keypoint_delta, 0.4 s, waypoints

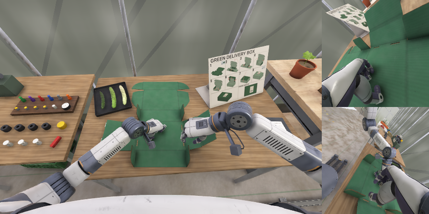R 118 533 235, -8 100 2, -99 -8 10, 16, tips 15 24 125, 15 68 126, 6 43 74, -10 40 66, -21 39 60. L -22 694 340, 2 100 3, -77 3 -64, 24, tips 17 -20 105, 16 -75 107, 6 -44 74, -10 -40 66, -22 -39 60. Base. Head 0 53. Camera 1492, 0 79 61, 100 0 0

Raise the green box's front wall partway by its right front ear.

R500523470513497499522503492t500502500i500499500m500500501r500500500l500500500 L498521501498500498505500503t501501501i500501501m500500500r500500500l501500500 B500500500
